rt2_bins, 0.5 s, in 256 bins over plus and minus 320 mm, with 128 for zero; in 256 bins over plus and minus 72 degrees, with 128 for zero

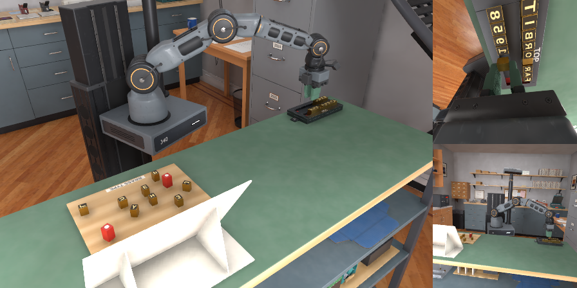R 515 411 925, 1 5 -100, 96 -28 0, 19. Base. Camera 975 -764 1442, -53 67 -51, 79 61 -2

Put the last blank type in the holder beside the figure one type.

0 129 128 120 128 128 128 255 128 128 128
